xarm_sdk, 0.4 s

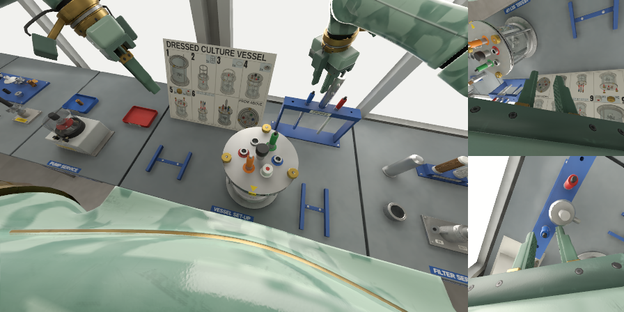R 598 -135 1064, 13 -16 -98, -78 -63 0, 32. L 374 281 1144, 0 -42 -91, 50 79 -36, 26. Base. Head 15 62. Camera 119 17 1384, 46 12 -88, 25 -97 0
right.set_servo_cartesian([597.9, -134.7, 1063.8, -179.9, -11.9, -51.1])
right.set_gripper_position(248)
left.set_servo_cartesian([373.7, 280.6, 1144.4, -158.4, 11.9, 152.1])
left.set_gripper_position(201)
base.move(0.0, 0.0, 0.0)
head.move(14.6, 61.6)

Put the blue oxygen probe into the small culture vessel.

right.set_servo_cartesian([599.2, -128.9, 1037.2, -179.9, -11.9, -51.1])
base.move(-0.1, -0.1, 0.0)
head.move(14.5, 61.5)
